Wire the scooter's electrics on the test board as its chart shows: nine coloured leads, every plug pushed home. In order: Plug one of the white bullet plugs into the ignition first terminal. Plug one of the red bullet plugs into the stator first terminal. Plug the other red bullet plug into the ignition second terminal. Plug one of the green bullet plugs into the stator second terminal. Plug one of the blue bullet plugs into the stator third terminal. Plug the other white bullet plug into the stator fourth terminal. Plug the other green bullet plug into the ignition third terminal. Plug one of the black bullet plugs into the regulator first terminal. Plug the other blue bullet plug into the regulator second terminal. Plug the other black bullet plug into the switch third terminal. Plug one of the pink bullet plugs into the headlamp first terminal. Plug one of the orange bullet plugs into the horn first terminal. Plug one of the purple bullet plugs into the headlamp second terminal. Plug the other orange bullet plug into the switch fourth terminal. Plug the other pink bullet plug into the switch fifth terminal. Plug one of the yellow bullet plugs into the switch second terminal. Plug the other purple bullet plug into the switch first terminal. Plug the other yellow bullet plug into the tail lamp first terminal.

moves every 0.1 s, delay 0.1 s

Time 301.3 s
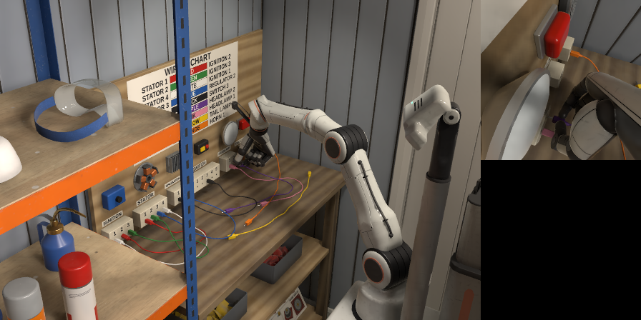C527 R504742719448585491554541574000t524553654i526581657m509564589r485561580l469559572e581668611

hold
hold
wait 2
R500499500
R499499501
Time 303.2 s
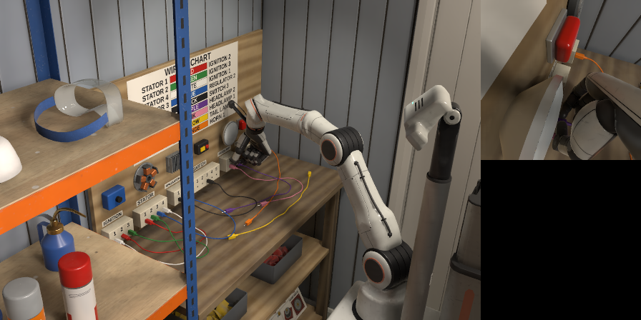C527 R501742721448585491554541574000t521554654i526581657m509564589r485561580l469559572e579671613

R502499497
R502500497
hold
R502499498
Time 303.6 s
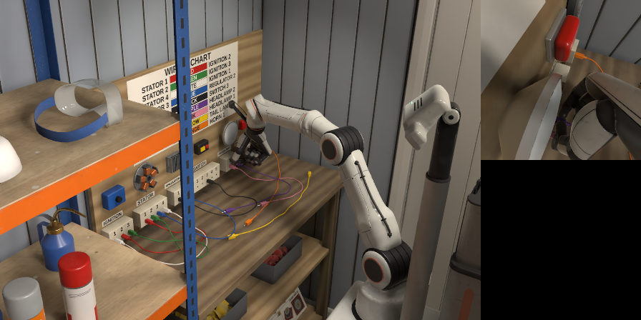C527 R501742721448585491554541574000t523553654i526581657m509564589r485561579l469559572e579670613

hold
hold
hold
hold
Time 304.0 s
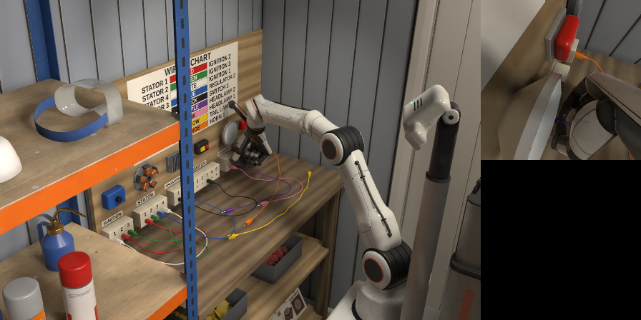C527 R501742720448585491554541574000t523553654i526580657m509564589r485561579l469559572e579670612

R501499499
hold
hold
hold
R501499499
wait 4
Rt502514493i503486493
Rt501503499i501497499r501500500l499500500
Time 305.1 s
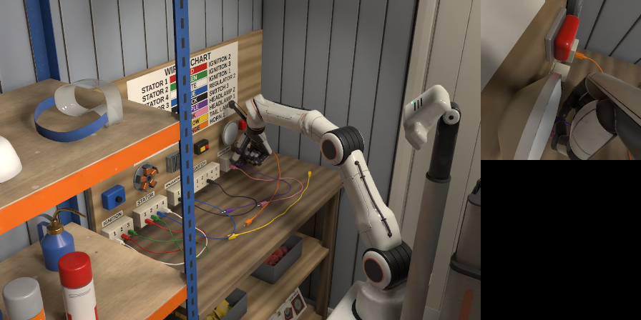C527 R501742720448585491554541574000t523553654i526581657m509564589r485561579l469559572e579670613

Rt500499500i500501500
Rt500498500i499502500
Rt500498500i499502500
Rt500497500i499502500r499500500l501500500
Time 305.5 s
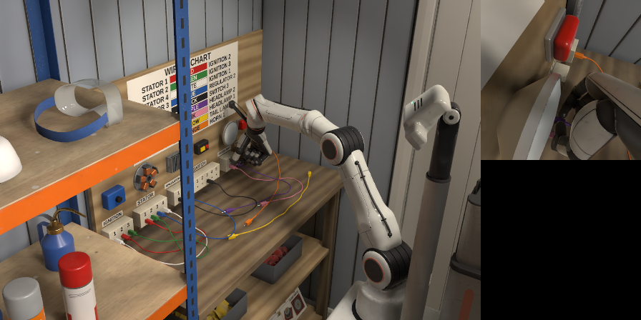C527 R501742720448585491554541574000t523552655i526582657m509564589r486561580l468559572e579670613

Rt501494500i500506499m500499504r499499502l502499503
Ri499505499m500498509r499498506l501499504
Rm500497511r500498505l502496506
Rm499499510r500498509l501498507
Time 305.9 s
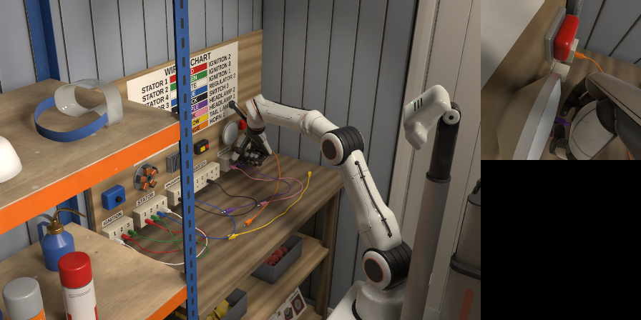C527 R501742720448585491554541574008t524546655i525588656m509562596r486559583l469558575e579670613

Rm500500503l500500505
Ri500499500m500500503r500499507l500500505
Rm500501503r500500503
Rr500500502l501500502
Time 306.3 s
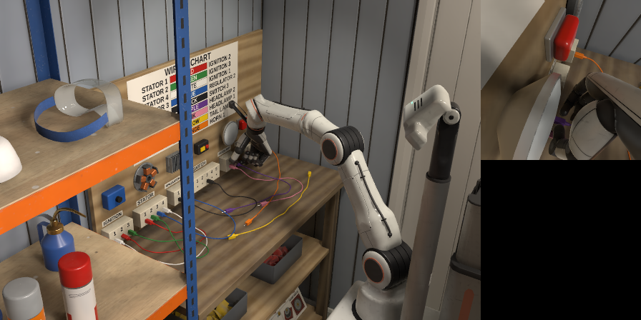C527 R501742720448585491554541574008t524545655i525588657m509561602r486557592l469556582e579670613

Rr500500501l501500502
R503497498l501500501
R510491494t501505498i501496498m500500499r500500499l501500499
R518484489501497500500t501500500i500499500m500500501r500499500l501500500
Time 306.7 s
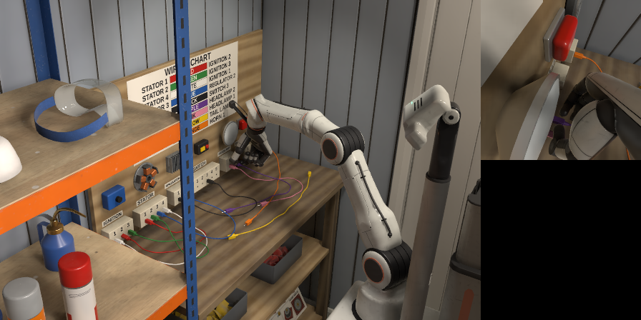C527 R502742720448585491554541574009t524545655i525588657m509562605r486557594l470556584e579670612

R521480482502490499500t501505498i501495498m500500499r500500498l500500499
R518481477503482498500t500498501i500501501r500500499
R514484472504477498500t500501500i500498500m500500501r500500501l500500501
R511487468505475498500t499499501i499502501
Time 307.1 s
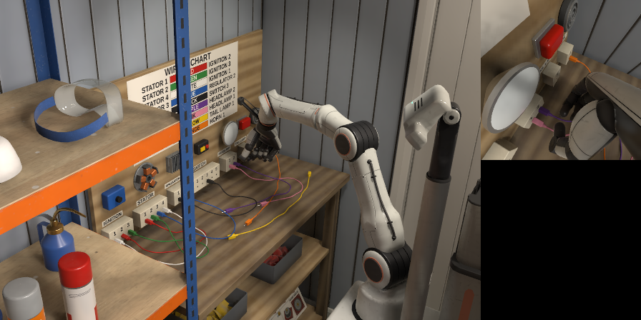C527 R510734712452586485539537584004t525548654i526585656m509562604r486557592l470556583e587662604

R509489466506475498500t500500501i500500501
R507492466506475499500
R505495465505475500500
R504497465505475501500
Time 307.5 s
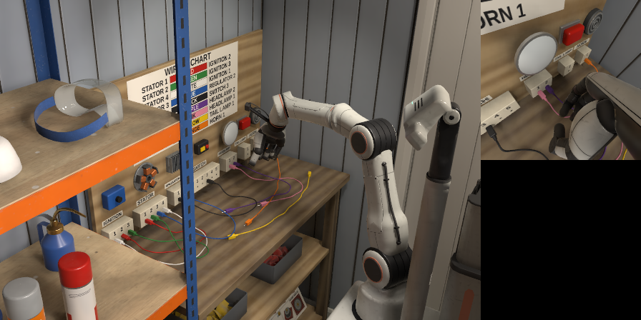C527 R514730697461589476505527596005t524547655i525586657m509562605r486557594l470556585e595655592

R502499465505474502500
R502501465504475502500
R502503465504475503500
R501504465504475504500
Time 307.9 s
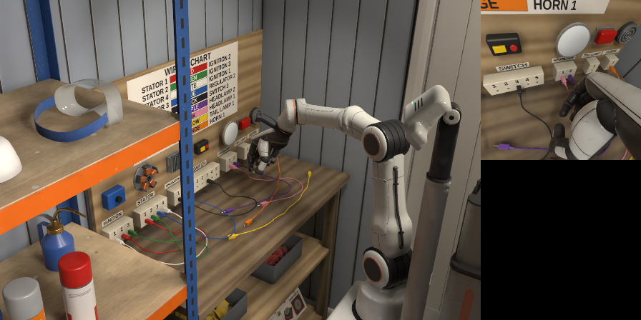C527 R516731681470591471467519592005t525547655i526586657m509562605r486557594l470556585e601652582

R500506465503475504500
R500507465503474504500
R500510466502474505500
R500512467501475506500
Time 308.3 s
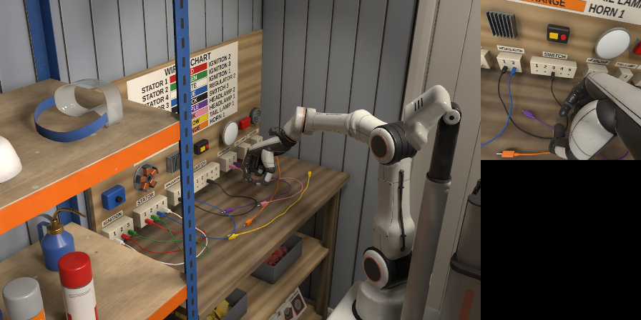C527 R516734666477592467434510574005t525547655i526586657m509562605r486557594l470556585e605651577

R500514468501475506500
R499515470500477505500
R499517474499480505500
R499518479499484504500
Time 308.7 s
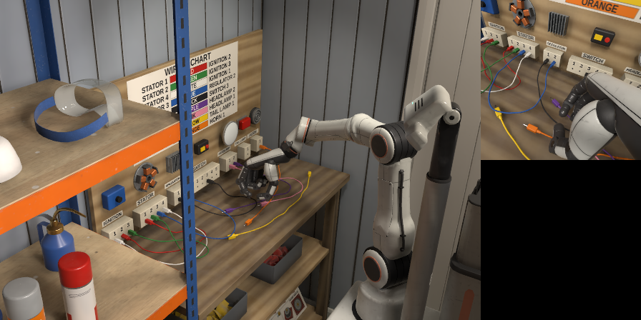C527 R517740652483591463411502546005t525547655i526586657m509562605r486557594l470556585e605651577

R499519483499490502500
R499516488499496501500
R500509493
R501502498499500500500
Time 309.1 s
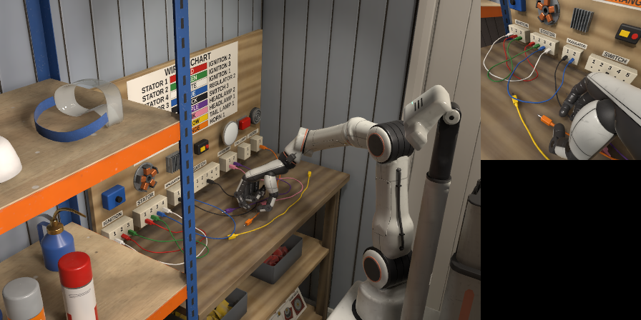C527 R516748646486591461406500534005t525547655i526586657m509562605r486557594l470556585e604651579

hold
R500499500
R499500498
R497500494500501500500
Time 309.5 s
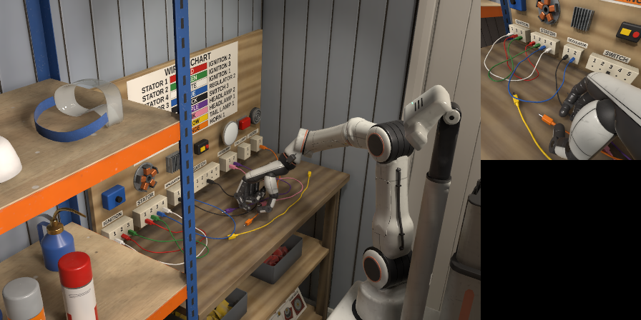C527 R516748645486591460406500534005t525547655i526586657m509562605r486557594l470556585e603651580

R495501490500502500500
R494503488500503500500
R494506489
R496508492500502501500
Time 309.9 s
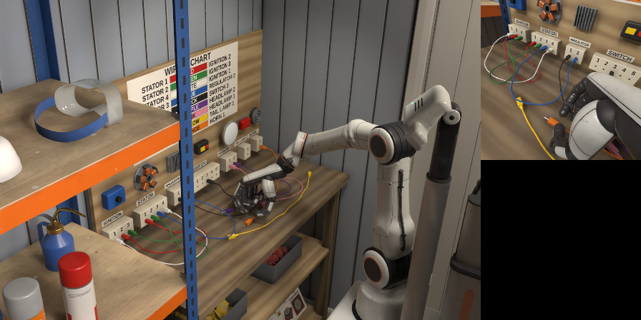C527 R514749641485591460407500537005t525547655i526586657m509562605r486557594l470556585e604651577

R498510496
R499509498
R500507499
R500504500
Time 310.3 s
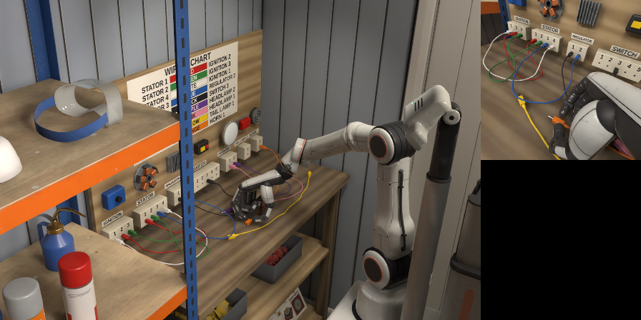C527 R513753640483590461408500538005t525547655i526586657m509562605r486557594l470556585e604651577

R500503500
hold
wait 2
Rt500504500i500495500
Rt500505500i500494500
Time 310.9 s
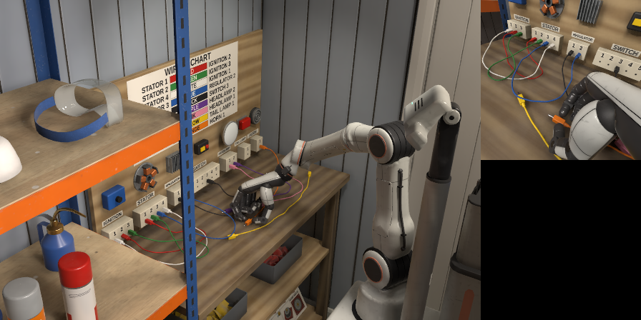C527 R512754640483590461408500539005t525547655i526586657m509562605r486557594l470556585e604651578

Rt500505500
Rt500499499i500499499
Rt500502498i501496497m500500498r500500498l500500499
Rt501506496i502492495m500499495r500500496l501500496
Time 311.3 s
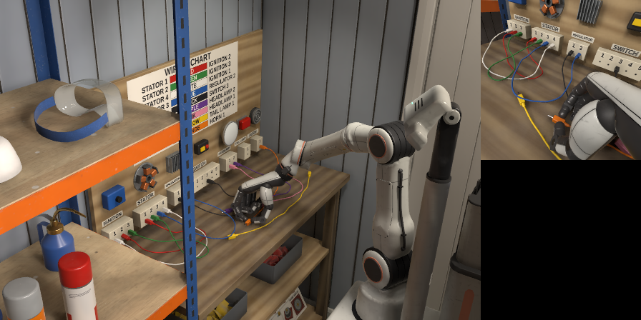C527 R513754640483590461408500539000t524551655i525582658m509562605r486557594l470556585e604651578

Rt501509496i502491495r500500496
Ri501492496m500500495r500500496l501501496
Rt501508497m500500495r500500496l501501496
Rr500500496
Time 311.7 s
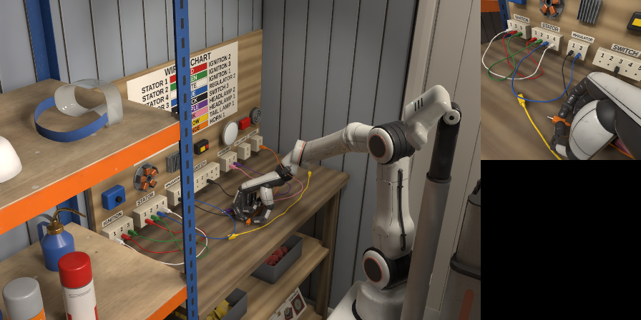C527 R513754640483590461408500539000t524552653i526580656m509561600r486557590l470556581e604651578

Rm500500496r500501496l500501497
R501496500t502512495i502488494m500500496r500501496l500501497
R500486502500502499500t503518491i504482490m500500496r500501496l500501497
R498478505500506499500t503519490i504481489m500501496r499501496l500501497
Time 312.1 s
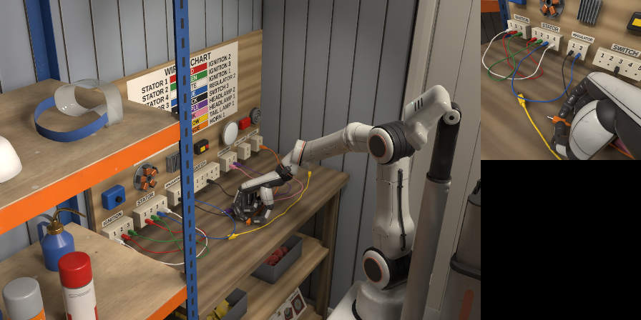C527 R513754640483590461408500539000t524552653i526580656m509561595r486558585l470557576e604651578

R496477510499513497500t503520490i504480489l500501497
R496481514498519496500m500502498r499502498l500501498
R495484518497524495500m500502498
R494487520497526495500r500502499
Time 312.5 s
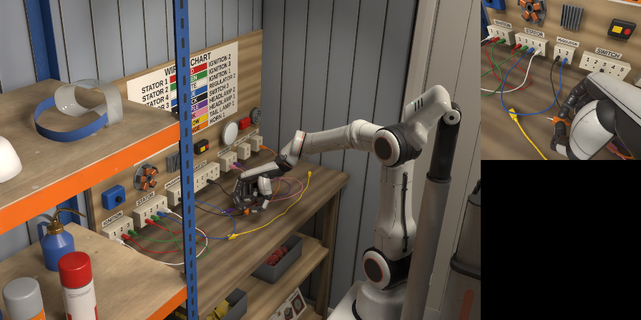C527 R511745644480590462416504554000t524552654i527579657m509563591r486558581l469559573e606650573

R493490521496526495500
R493492522496526495500
R492493523496527496500
R492493523496527497500
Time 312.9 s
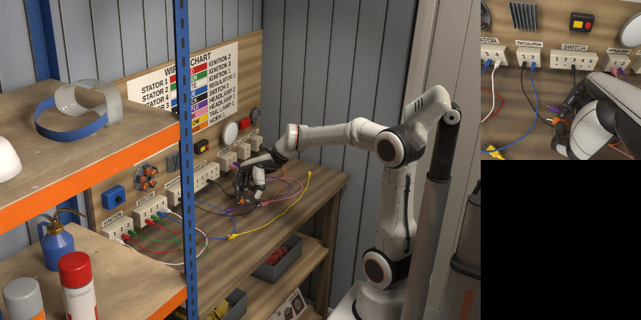C527 R507741653472589465444515582000t523552654i527579657m509564589r486560580l469559573e607650571

R492494523496526498500
R492495523495526498500
R492497523495526498500
R491498523495526499500
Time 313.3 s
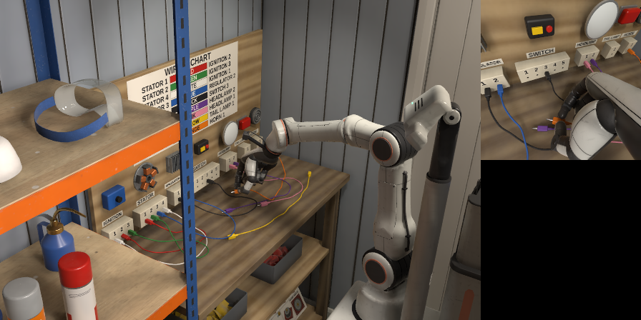C527 R503738664462588470481524595000t523552654i527579657m509564589r486560580l469559573e604651574

R490499524495527500500t505520490i503481487r500501499
R489500524494527501500
R489501522494525501500
R488502521495524501500
